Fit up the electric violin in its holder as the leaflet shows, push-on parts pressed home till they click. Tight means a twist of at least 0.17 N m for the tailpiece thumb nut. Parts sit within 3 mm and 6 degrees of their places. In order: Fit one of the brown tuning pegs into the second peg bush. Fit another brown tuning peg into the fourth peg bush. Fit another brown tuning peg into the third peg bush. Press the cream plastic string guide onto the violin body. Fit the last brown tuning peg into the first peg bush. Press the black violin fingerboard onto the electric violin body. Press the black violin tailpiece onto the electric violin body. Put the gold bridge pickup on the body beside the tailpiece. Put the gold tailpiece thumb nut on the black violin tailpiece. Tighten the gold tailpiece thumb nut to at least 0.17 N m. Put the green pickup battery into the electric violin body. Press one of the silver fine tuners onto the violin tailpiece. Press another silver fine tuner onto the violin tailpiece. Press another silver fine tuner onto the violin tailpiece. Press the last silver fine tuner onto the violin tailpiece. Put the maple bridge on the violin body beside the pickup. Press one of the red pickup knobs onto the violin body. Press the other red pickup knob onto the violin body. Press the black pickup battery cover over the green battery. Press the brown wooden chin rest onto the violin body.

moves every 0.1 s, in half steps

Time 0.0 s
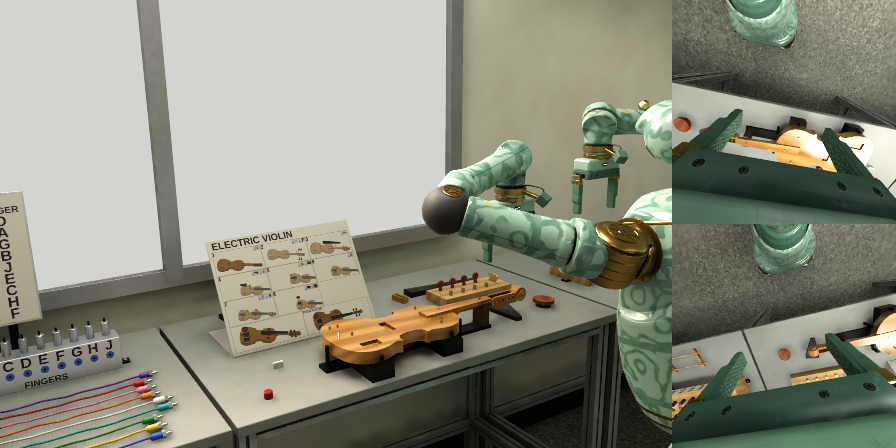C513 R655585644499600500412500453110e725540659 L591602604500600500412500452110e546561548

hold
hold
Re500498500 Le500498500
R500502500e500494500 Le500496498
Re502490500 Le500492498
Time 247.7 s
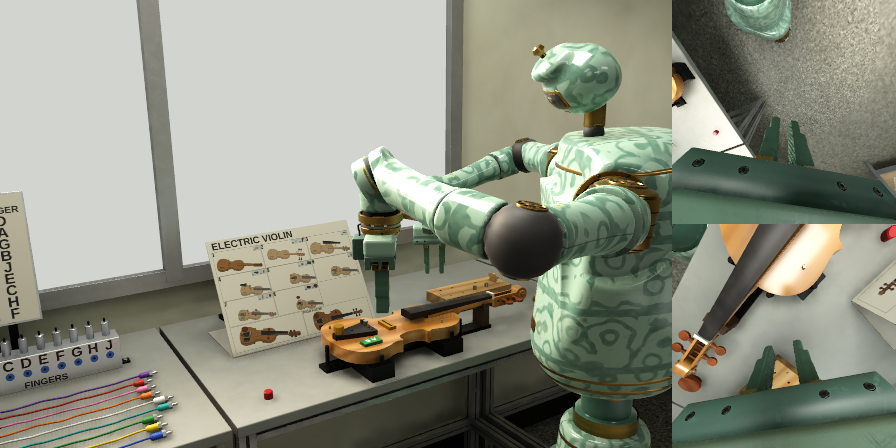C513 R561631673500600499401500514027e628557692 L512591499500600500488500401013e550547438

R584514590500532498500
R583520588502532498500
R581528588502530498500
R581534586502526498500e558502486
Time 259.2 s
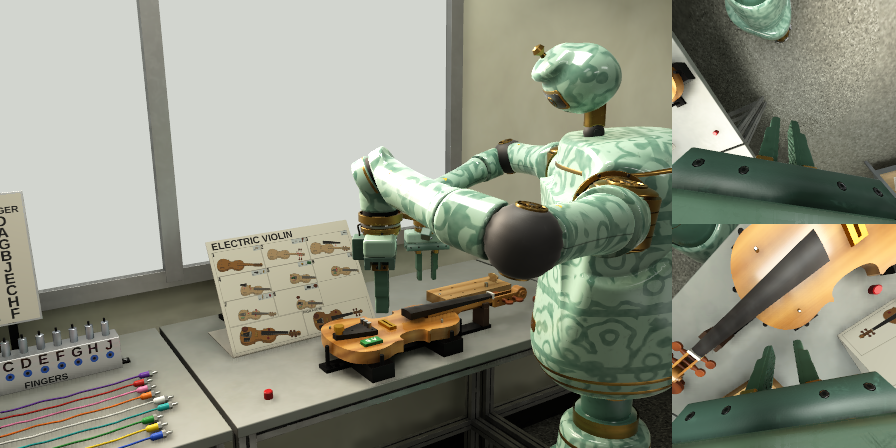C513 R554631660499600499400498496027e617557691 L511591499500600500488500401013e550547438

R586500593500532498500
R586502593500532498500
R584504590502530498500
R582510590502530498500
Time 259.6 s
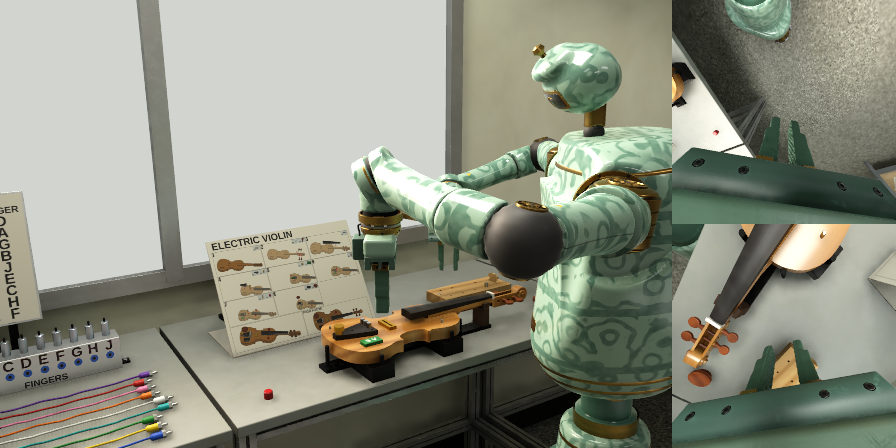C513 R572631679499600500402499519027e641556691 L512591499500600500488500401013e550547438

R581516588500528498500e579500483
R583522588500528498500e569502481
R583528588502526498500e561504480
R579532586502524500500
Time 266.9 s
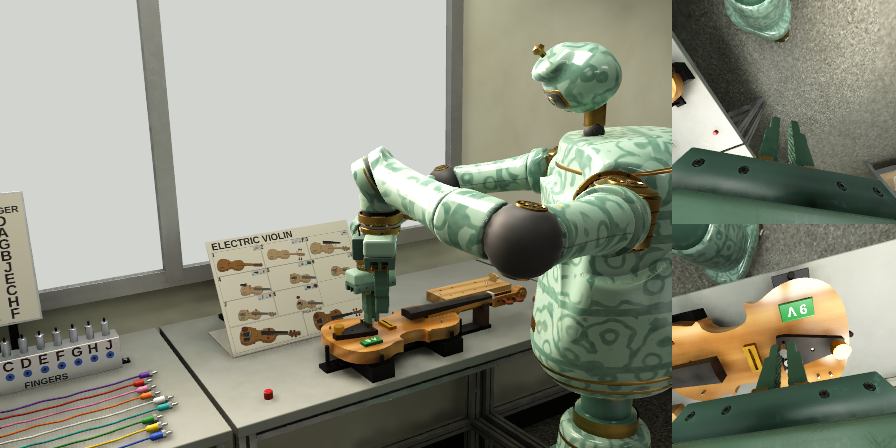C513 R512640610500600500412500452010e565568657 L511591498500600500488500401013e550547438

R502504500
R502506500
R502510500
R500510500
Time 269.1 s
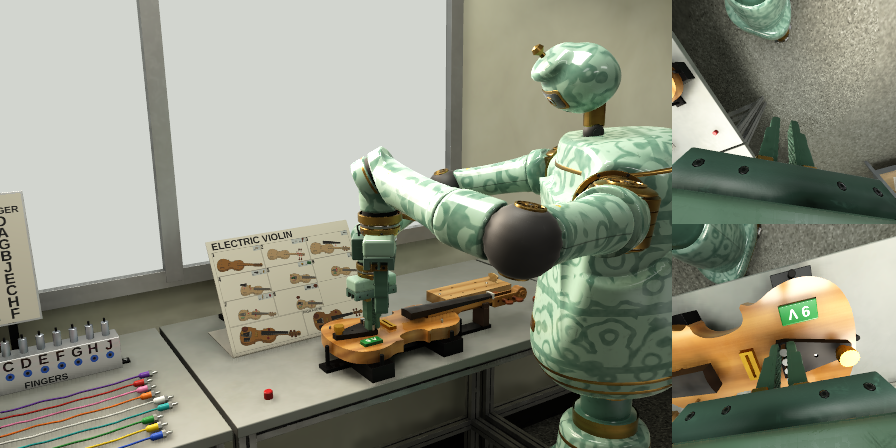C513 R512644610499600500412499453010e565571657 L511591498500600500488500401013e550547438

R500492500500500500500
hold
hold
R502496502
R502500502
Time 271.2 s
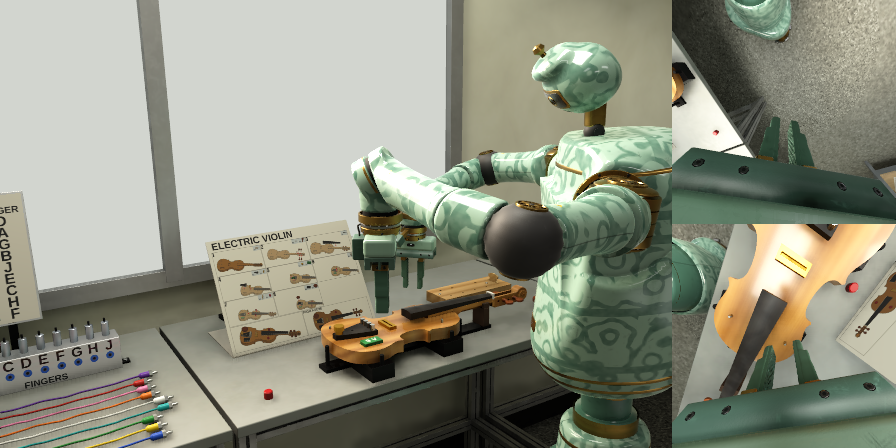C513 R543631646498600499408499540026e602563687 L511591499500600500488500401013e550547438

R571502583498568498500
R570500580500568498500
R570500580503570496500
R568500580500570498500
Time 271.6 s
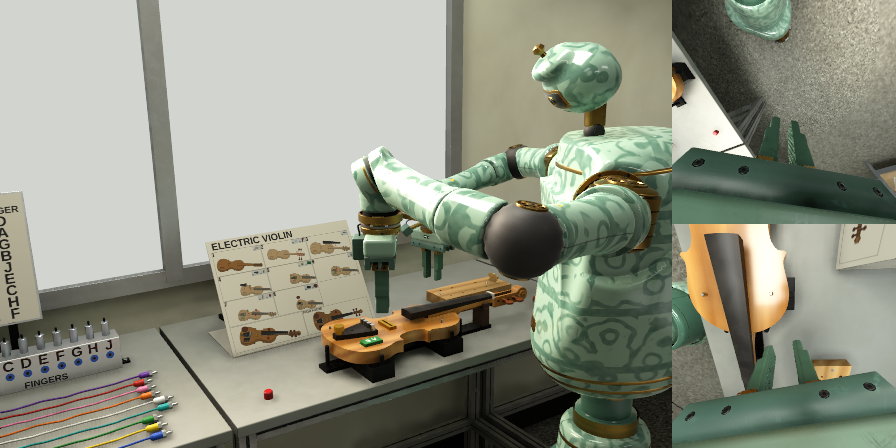C513 R558632663499600499440500580026e623560691 L512591499500600500488500401013e550547438

R566500578500568498500
R566500578500568498500
R568500578500568498500
R570500580502568498500
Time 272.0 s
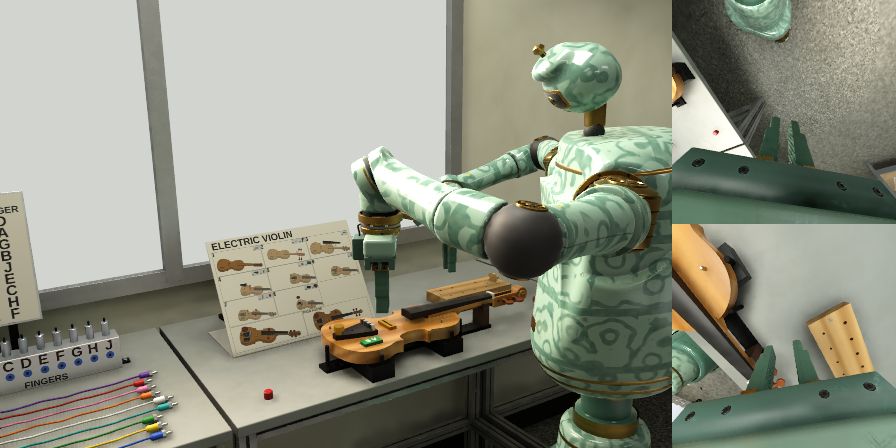C513 R572632680499600499488501599026e640555691 L511591499500600500488500401013e550547438

R571504583502568498500
R573508585500570498500e561484484
R575512587500570500500e553488483
R574516589502568500500e545492484
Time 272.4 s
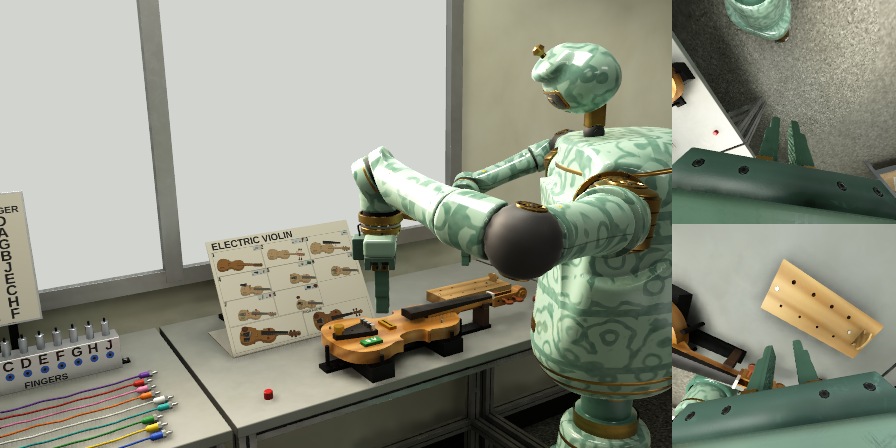C513 R587634698499600499539501592026e653551687 L511591499500600500488500401013e550547438

R578518592502566498500e534492487
R578522592502562498500e526496489
R575524587502556498500e515500494
R568524578500548500500e508508497
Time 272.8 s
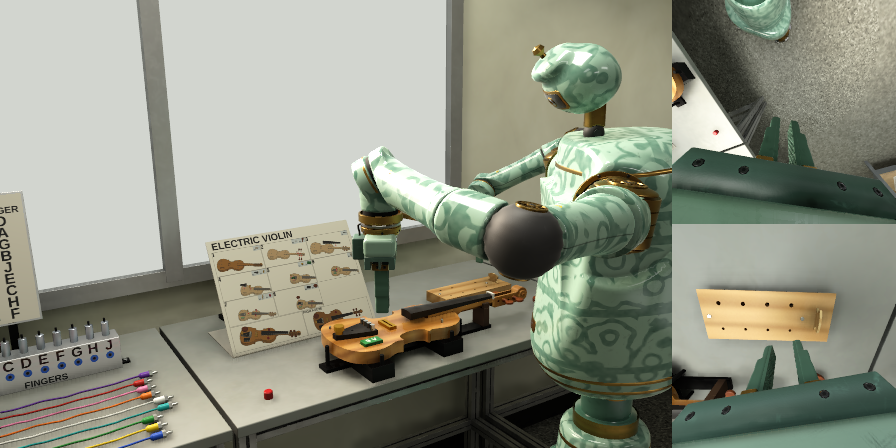C513 R604639718500600499576501565026e659550685 L512591499500600500488500401013e550547438

R554526562500534500500
R538528546502524498500
R521524525502512498500
R507520509502504500500
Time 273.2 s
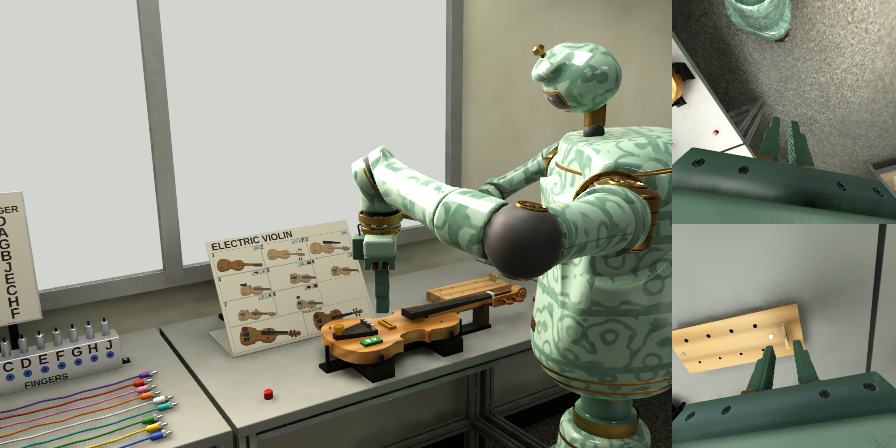C513 R612644728500600499587501548026e658552686 L511591499500600500488500401013e550547438

R500514502
hold
R500502498
hold
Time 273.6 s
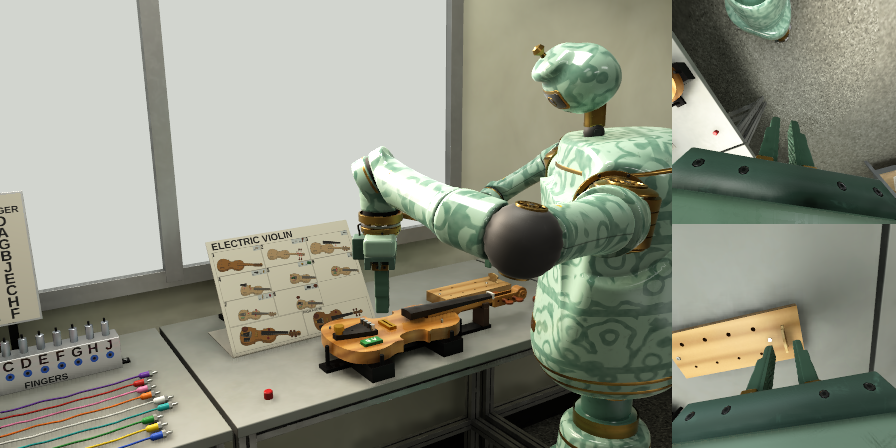C513 R612646728499600500588501548026e657553686 L511591499500600500488500401013e550547438

hold
hold
hold
R502512498
R504526499502502502500
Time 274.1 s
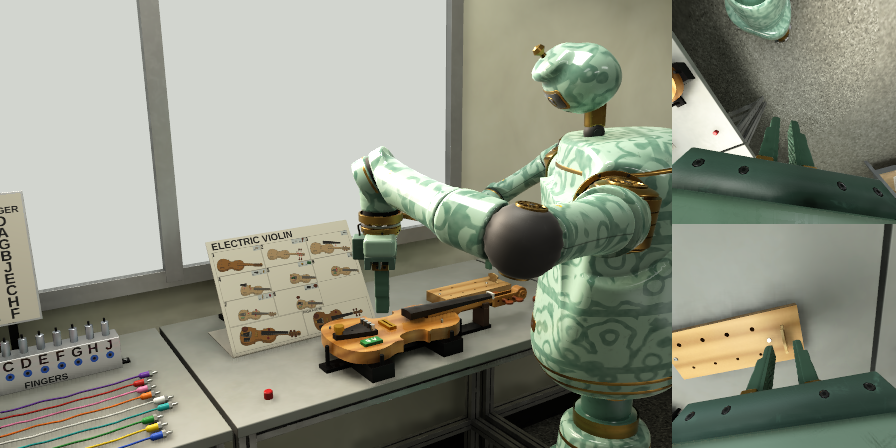C513 R612648728499600500588501548026e656553686 L512591499500600500488500401013e550547438

R504534499
R500534498
R500528498
R502518500
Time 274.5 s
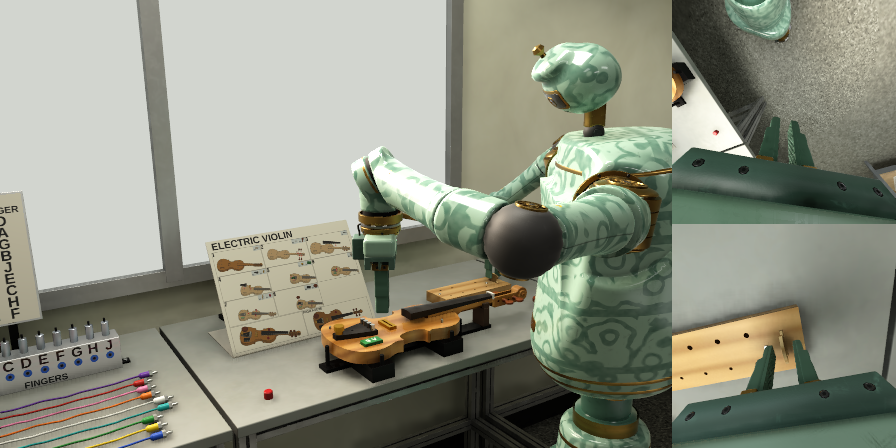C513 R613655728499600500588501548026e653554687 L511591499500600500488500401013e550547438

R502508500
R500502500
hold
hold
R502500500500502500474
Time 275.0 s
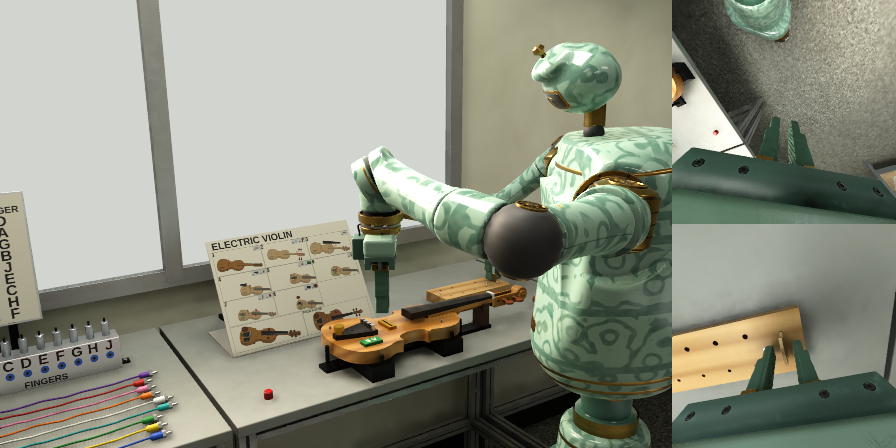C513 R613656728499600500588501548026e653555688 L511591499500600500488500401013e550547438

hold
R500498500500500500500
hold
hold
hold
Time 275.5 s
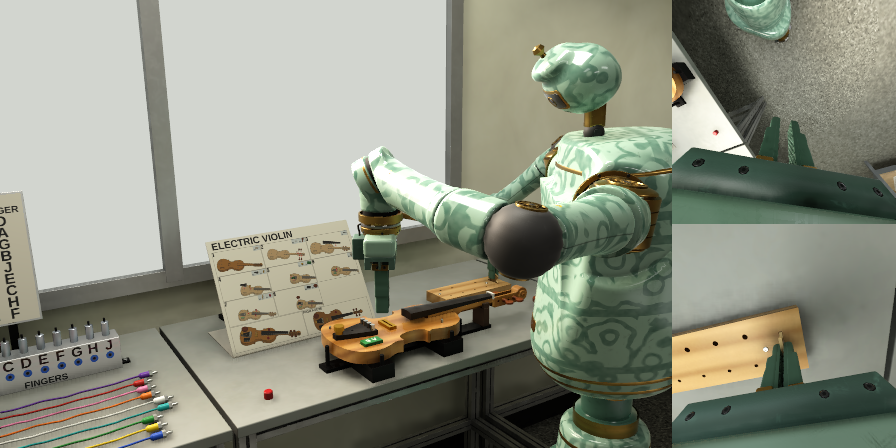C513 R613656728499600500588501547003e653555688 L512591499500600500488500401013e550547438

R500484500
R500468498
R497452494
R488442486
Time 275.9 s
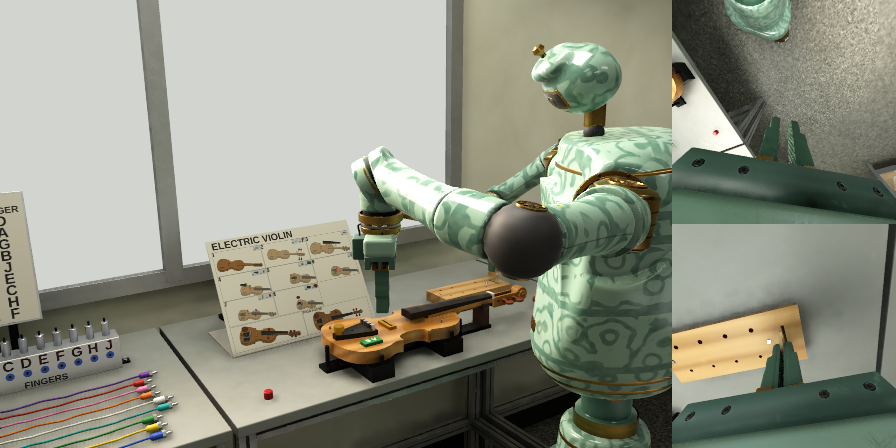C513 R612648727498600501588501547003e656553686 L512591499500600500488500401013e550547438

R469438463e528486488
R450436441e524490489
R435436426
R430440420
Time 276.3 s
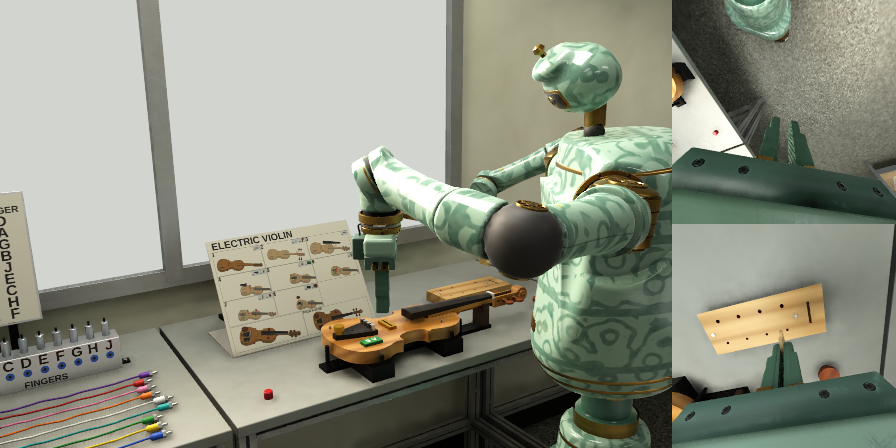C513 R601634714499600501588501547003e661550684 L512591498500600500488500401013e550547438

R429444417
R427446415
R426454411
R424464409
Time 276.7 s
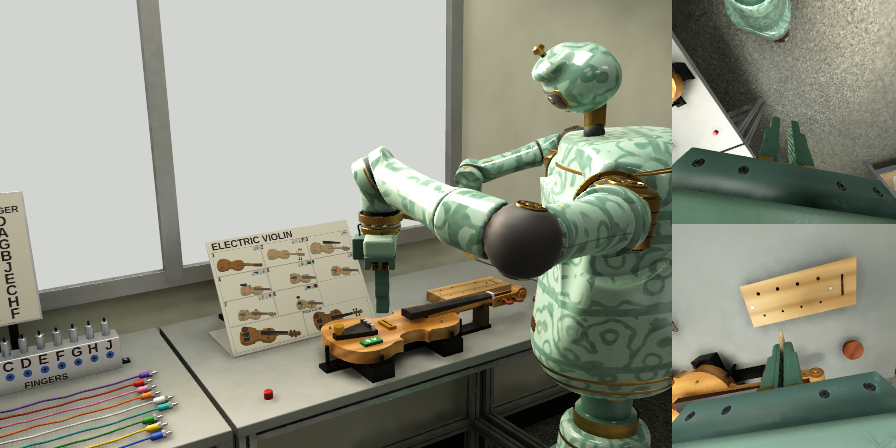C513 R586624696499600501588501547003e657549686 L512591499500600500488500401013e550547438

R420476406
R420488406
R420496406
R420500404498498500500
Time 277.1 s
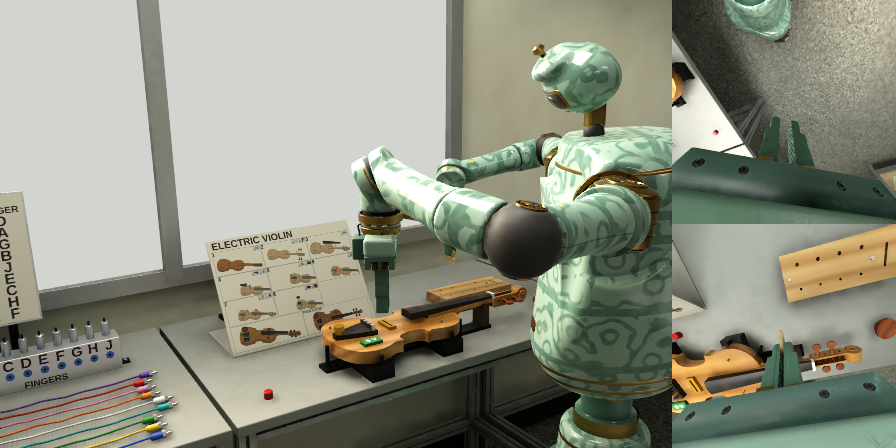C513 R569621676499600501588500547003e642554690 L512591499500600500488500401013e550547438

R420500404
R422502406
R422504408500500500500e388524493
R420510408
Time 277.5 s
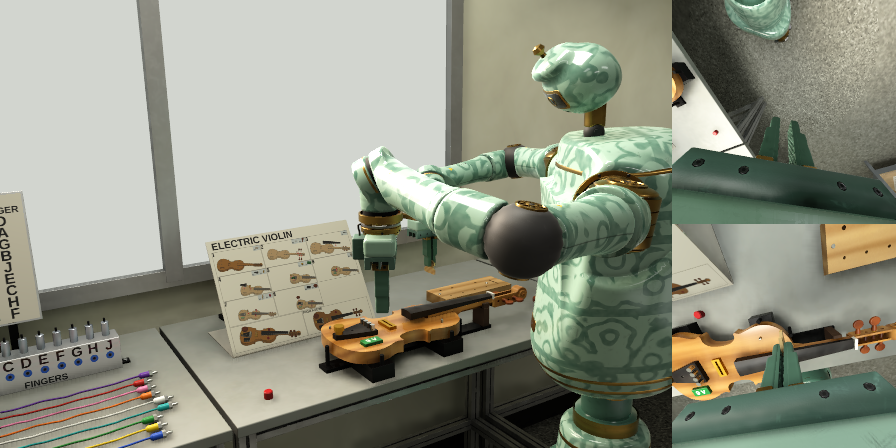C513 R552622656500600500588500548003e618560691 L512591499500600500488500401013e550547438

R420516408
R424524409
R426526409
R426528411
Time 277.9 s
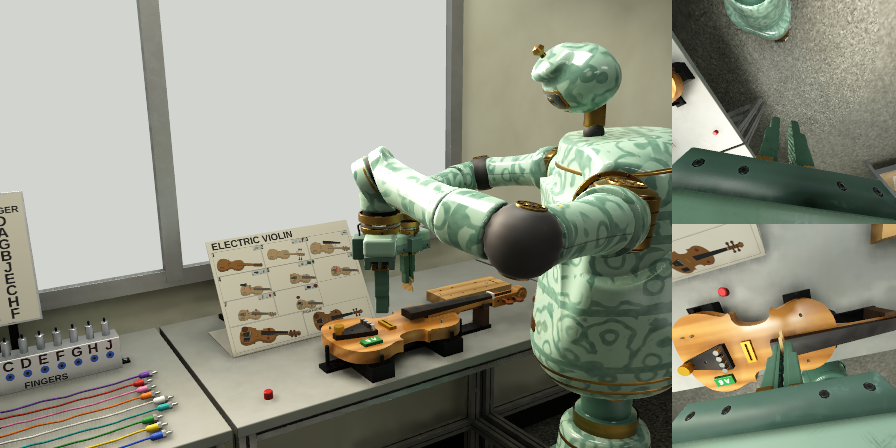C513 R535627637501600500588499548003e594566683 L511591499500600500488500401013e550547438

R433530418
R441530427
R455532445
R469534463
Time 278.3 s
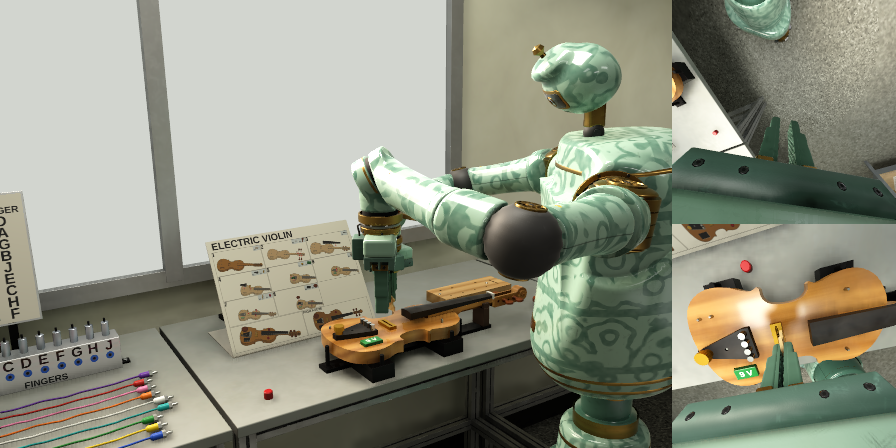C513 R523634622500600500588499548003e578572671 L511591498500600500488500401013e550547438

R484530482
R497524495
R502514500
R502506500
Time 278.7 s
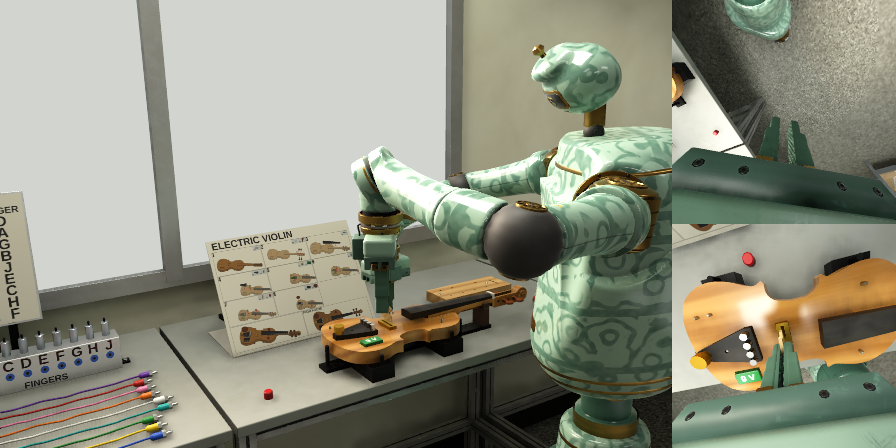C513 R522638621500600500588500548003e576575668 L511591499500600500488500401013e550547438

hold
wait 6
R502500502
R502504502
R502504502
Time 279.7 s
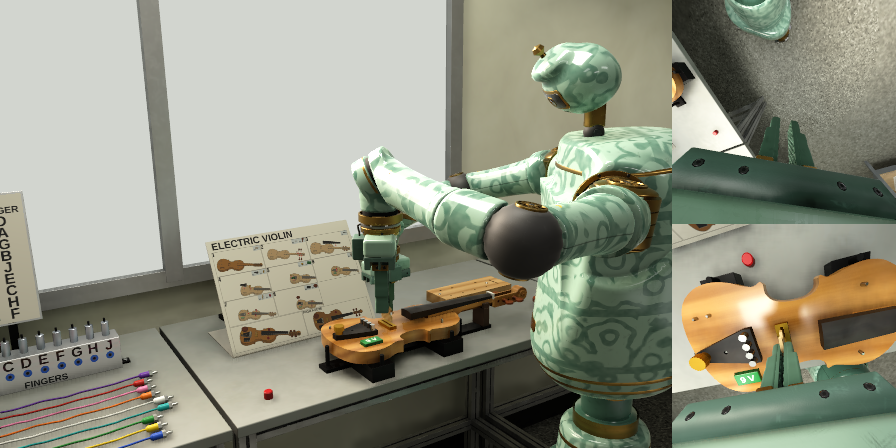C513 R522639621500600500588500548003e576575668 L511591499500600500488500401013e550547438

R502504502
R502504502
R502508500
R502510500
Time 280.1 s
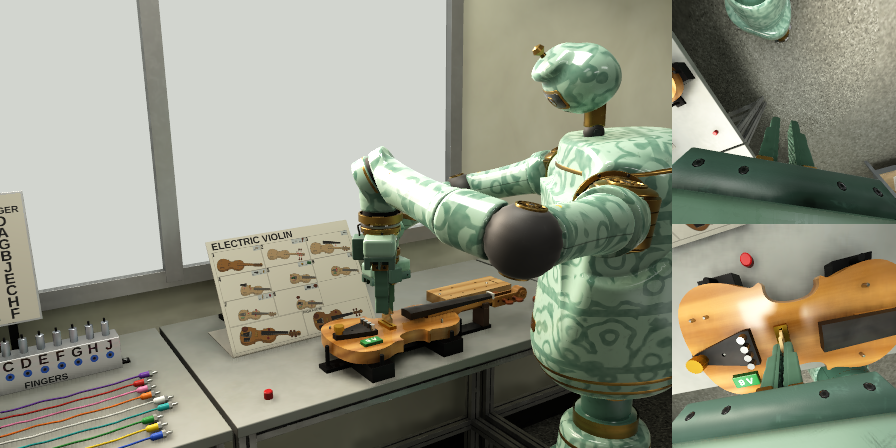C513 R522640622500600500588500548003e577576669 L511591499500600500488500401013e550547438

R500510500502500502500
R500510500
R500500500500500500500
hold
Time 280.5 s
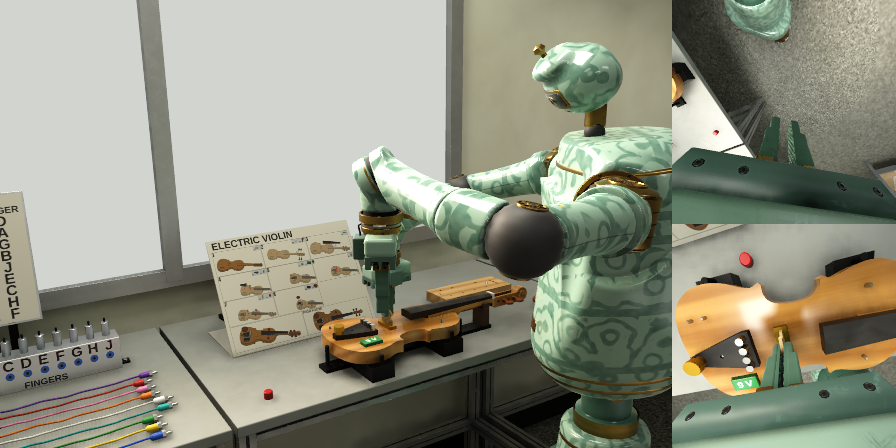C513 R522641622499600501588500548003e577577668 L512591498500600500488500401013e550547438

R500500500
hold
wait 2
R502496498500502500500
R503492496
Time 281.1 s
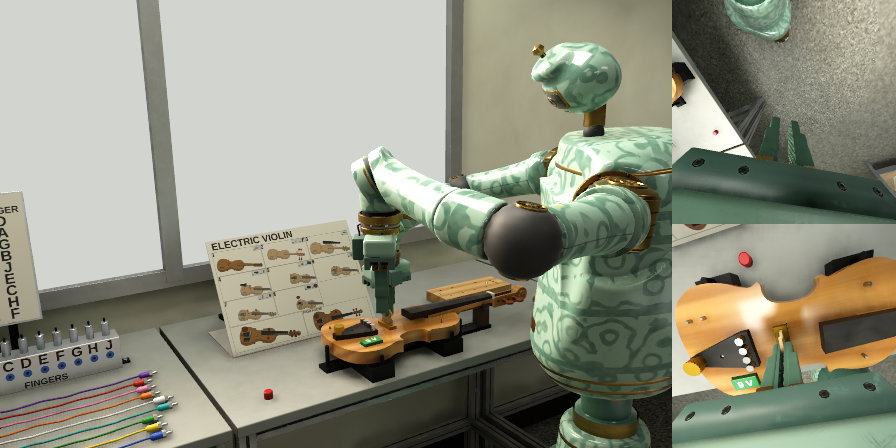C513 R522641621499600501588500547003e577576668 L511591499500600500488500401013e550547438

hold
hold
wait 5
R500498500
R500496502500500502500
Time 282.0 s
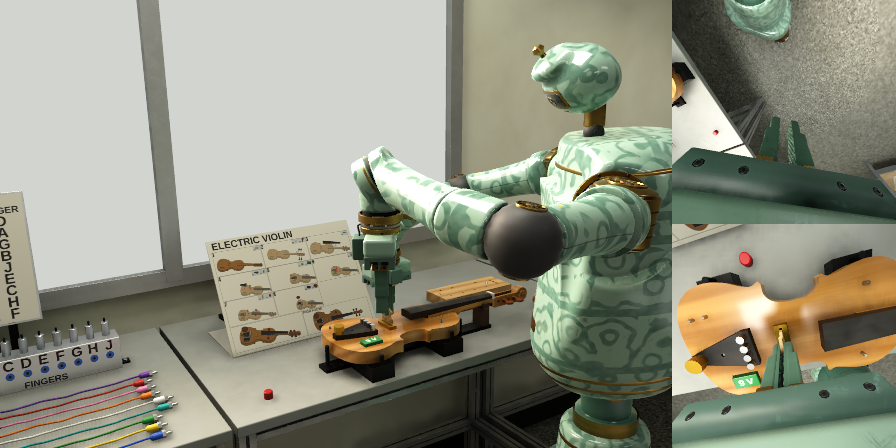C513 R522640621499600500588500547003e577576668 L511591499500600500488500401013e550547438

R500498502
R500504500
R500510500
R500510500
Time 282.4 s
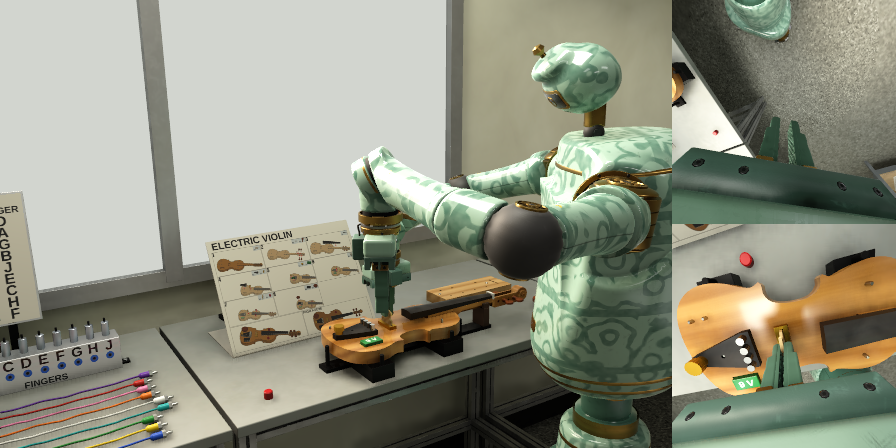C513 R522641621499600500588501547003e577577668 L511591499500600500488500401013e550547438

R502510500
R502510500
R502512500
R500508498
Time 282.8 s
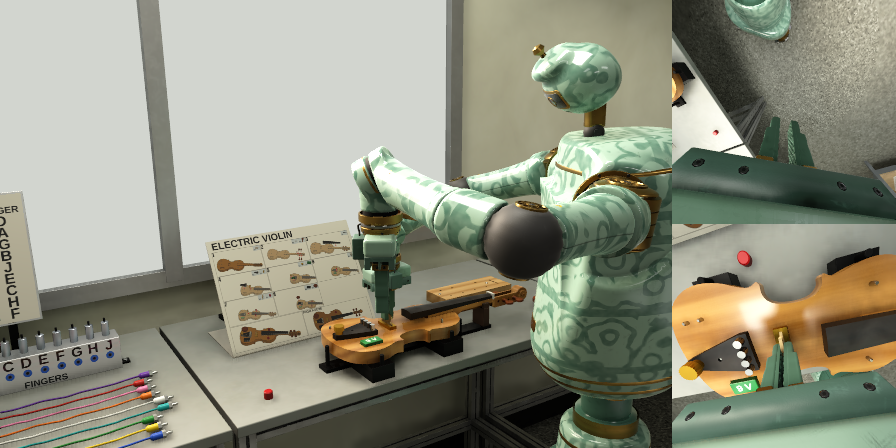C513 R522643621499600500588501547003e577578668 L512591499500600500488500401013e550547438

R500500500
hold
hold
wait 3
R502500500500500500510
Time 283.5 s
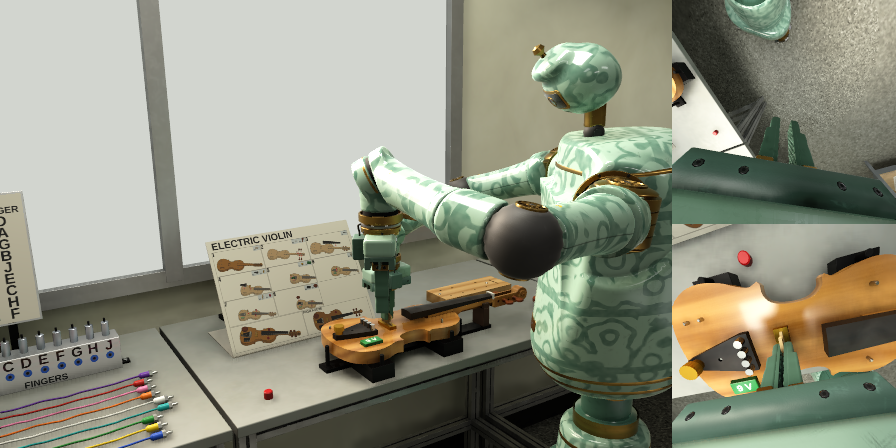C513 R522643621499600500588501547003e577578668 L511591498500600500488500401013e550547438

hold
hold
hold
R500496500
R500482500
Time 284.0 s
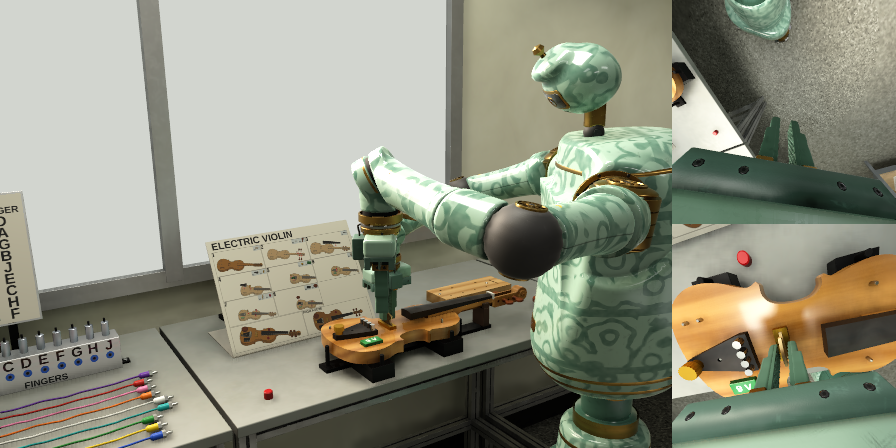C513 R522643622499600500588501547013e577578668 L511591499500600500488500401013e550547438

R500462500
R493450509500506500500
R481446522500512500500
R455462548500520498500
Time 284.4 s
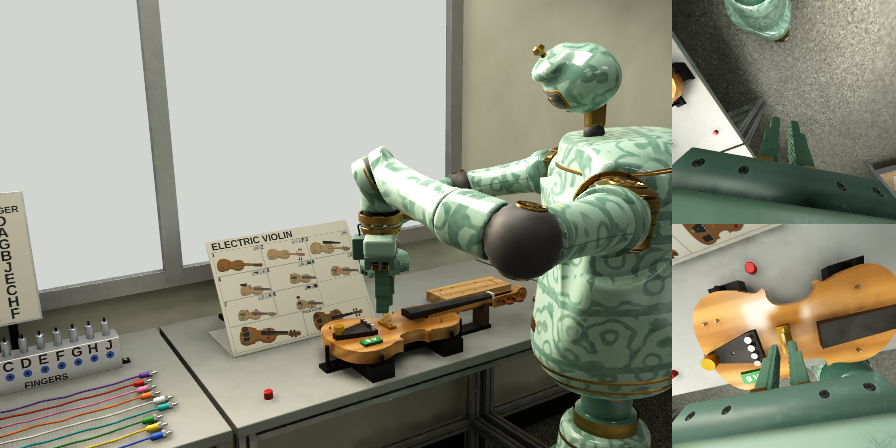C513 R520633624498600500590501543013e577573670 L512591498500600500488500401013e550547438

R431482573500530498529
R419502586500536500500
R417516587500538500500
R436546570502536500500
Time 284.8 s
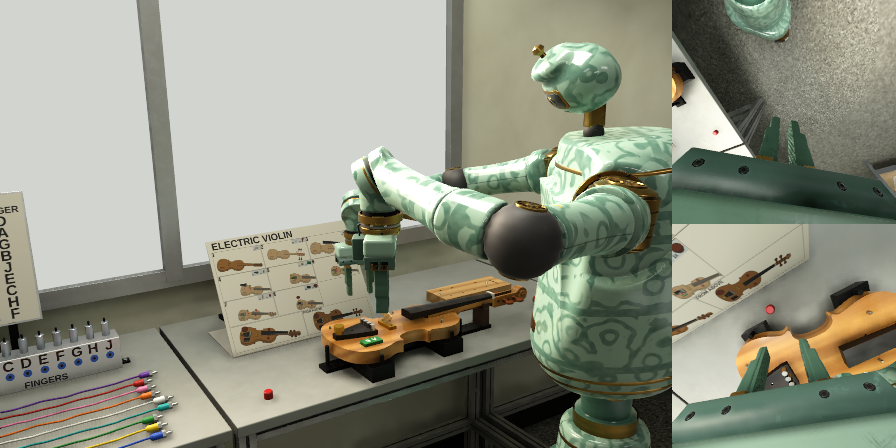C513 R504633640500600499598500520042e572571665 L511591499500600500488500401013e550547438

R460576543502534500500
R483586520502526502500
R495578507502518502500
R500558502502510502500
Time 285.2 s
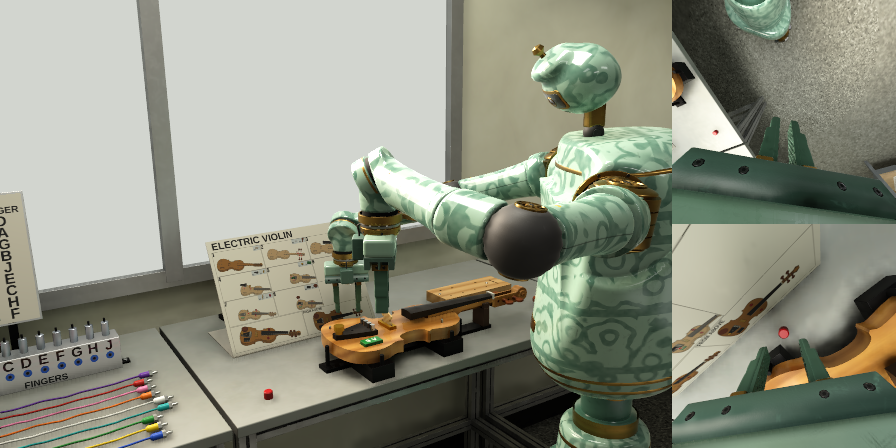C513 R499649646501600500600499500042e569579658 L511591499500600500488500401013e550547438

R502538500
R500522498500502502500
R502512498
hold
